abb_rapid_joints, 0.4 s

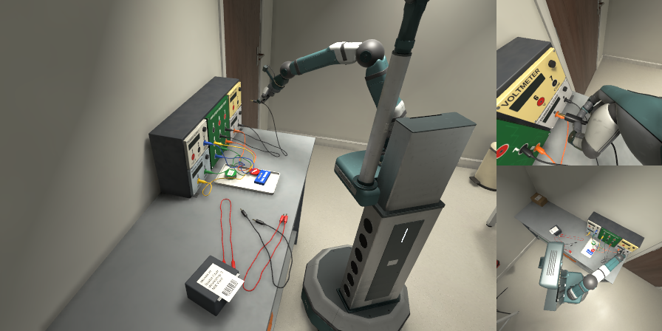R joints -41 23 94 29 84, 522 447 227, -9 71 -70, 83 -34 -45, 1, tips 18 35 106, 19 56 108, 6 45 63. Torso joints 620. Base. Camera -839 797 857, 79 -18 -58, -22 -98 0
MoveAbsJ [-40.9,23.1,93.6,29.2,84.2], vmax, fine, tool0;
g_MoveTo 1.1;
Set_thumb [17.9,34.6,106.0];
Set_index [18.5,56.5,107.7];
Set_middle [6.2,44.8,62.7];
Set_torso [619.9];
Set_base [0.0,0.0,0.0];

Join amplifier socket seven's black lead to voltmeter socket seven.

MoveAbsJ [-36.7,36.4,76.1,37.7,90.2], vmax, fine, tool0;
g_MoveTo 0.0;
Set_thumb [18.9,44.0,101.4];
Set_index [20.5,47.3,102.5];
Set_middle [6.2,44.6,63.3];
